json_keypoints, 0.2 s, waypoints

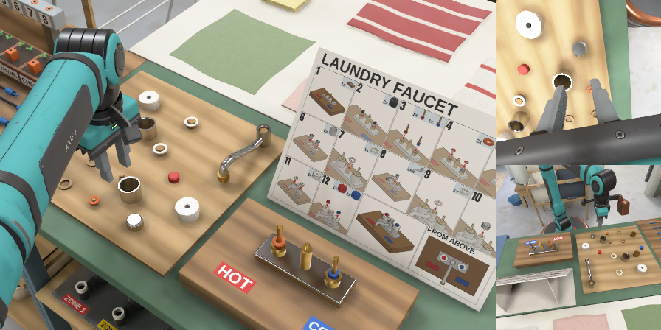R 516 197 138, 0 -1 -100, -99 13 0, 32. Camera 4 -327 873, 61 32 -72, 47 -88 0
{"arm": {"points": [516.2, 198.1, 258.1, 541.7, 193.5, 138.1, 490.2, 200.2, 138.1]}}

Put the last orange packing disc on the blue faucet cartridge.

{"arm": {"points": [511.7, 254.3, 228.0, 537.0, 250.9, 107.9, 485.5, 257.6, 108.1]}}
